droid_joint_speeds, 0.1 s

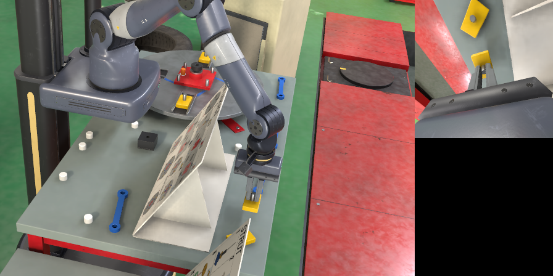R joints 32 63 66 1 51 59, 530 -293 74, 1 1 -100, -100 3 -1, 11. Torso joints 584. Base. Camera 546 -1459 1011, -11 82 -56, 98 19 9

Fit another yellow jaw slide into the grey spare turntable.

[-0.11, -0.12, 0.18, 0.00, -0.06, 0.11, 1.00, 0.001, 0.000, 0.000, 0.00]
